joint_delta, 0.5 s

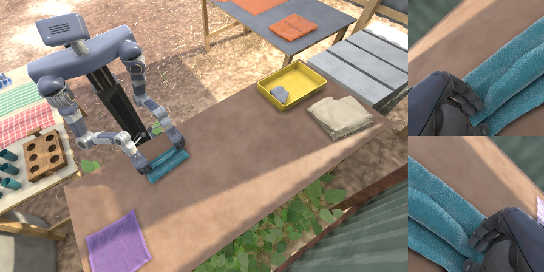R joints 20 19 -61 97 -6 -73 37, 476 -20 825, 4 1 -100, 99 14 4, 20, tips 15 29 124, 21 64 125, 4 64 125, -13 65 122, -28 67 110. L joints 71 -12 -67 111 -10 -67 -2, 443 192 825, 4 0 -100, -99 -10 -4, 20, tips 15 -30 124, 21 -64 125, 4 -64 125, -13 -65 122, -28 -67 109. Torso joints 597. Base. Camera 1148 82 1959, -50 22 -84, 52 85 -9

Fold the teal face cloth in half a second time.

R500494504519520452487503t500499500i500502500m500502500r500501500l501502500 L493489511520496451490503t500501500i500500500m500499500r500499500l500499500 B500500500
